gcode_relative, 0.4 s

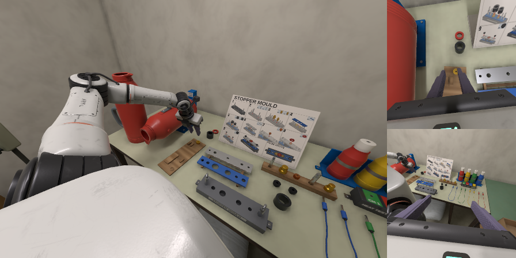R 164 -332 458, 71 46 -53, 52 -85 -4, 128. L 486 557 99, 40 18 -90, 39 -92 -1, 38. Base. Head 54 35. Camera 122 71 546, 48 66 -57, 81 -59 0

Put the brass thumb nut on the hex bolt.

T2 G91 G1 X9.6 Y-11.1 Z-44.8 A0.0 B0.3 C0.6 S37.5
